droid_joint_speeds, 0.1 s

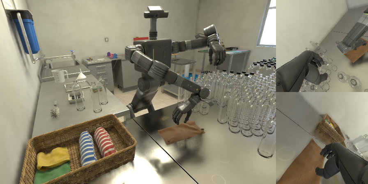R joints 80 8 -116 67 81 -107 162, 449 -158 73, -12 -14 -98, -19 -97 16, 46, tips 15 16 124, 21 77 125, 4 78 126, -13 78 122, -27 80 109. L joints 100 53 -76 120 81 -78 44, 429 149 393, 0 0 -100, -90 43 0, 31, tips 15 -24 124, 21 -70 125, 4 -70 125, -12 -70 122, -28 -72 109. Torso joints 362. Base. Camera 944 -806 604, -77 52 -38, 57 82 -4

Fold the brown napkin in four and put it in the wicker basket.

[-0.10, 0.13, 0.06, 0.06, -0.11, 0.30, 0.09, 0.52, 0.000, 0.000, 0.000, 0.000, 0.000, 0.000, 0.000, 0.000, 0.000, 0.000, 0.000, 0.000, 0.000, 0.000, 0.000, 0.00, 0.00, 0.00, 0.00, 0.00, 0.00, 0.00, 0.68, 0.000, 0.000, 0.000, 0.000, 0.000, 0.000, 0.000, 0.000, 0.000, 0.000, 0.000, 0.000, 0.000, 0.000, 0.000, 0.000, 0.000, 0.000, 0.00]
